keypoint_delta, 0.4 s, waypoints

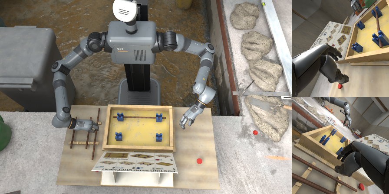R -351 1323 450, 27 96 -1, 96 -27 -6, 23, tips 17 27 123, 25 66 125, 6 67 124, -13 40 67. L 235 1270 460, -5 92 -39, 78 28 56, 66, tips 17 -5 124, 27 -88 125, 6 -88 125, -13 -40 66. Base. Camera 1609, -1 89 45, 100 1 0

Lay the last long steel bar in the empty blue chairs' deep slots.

R498557500493501500502500503t500500500i500501500m500500500r500500500 L500500500t500500500i500500500m500500500r500500500 B500500500
